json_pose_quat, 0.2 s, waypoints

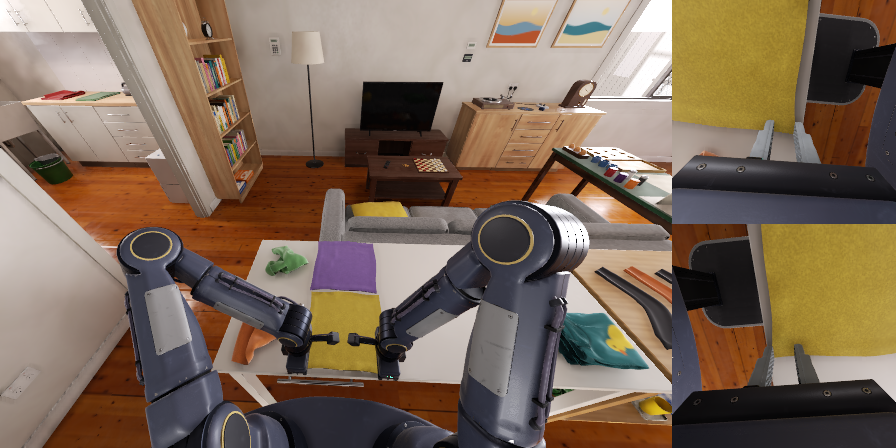R 273 -112 877, -1 0 -100, 100 0 -1, 26. L 274 109 877, 0 0 -100, -100 0 0, 26. Base. Camera 56 5 1595, 75 4 -66, 5 -100 0
{"right": {"position": [0.273, -0.112, 0.877], "rotation": [0.003, -0.706, -0.708, 0.001], "gripper": 0.026}, "left": {"position": [0.274, 0.109, 0.877], "rotation": [0.002, 0.708, -0.706, 0.000], "gripper": 0.026}, "base": [0.000, 0.000, 0.000]}

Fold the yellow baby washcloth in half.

{"right": {"position": [0.276, -0.113, 0.869], "rotation": [0.003, -0.707, -0.707, -0.001]}, "left": {"position": [0.277, 0.110, 0.868], "rotation": [0.000, 0.713, -0.702, -0.001]}}
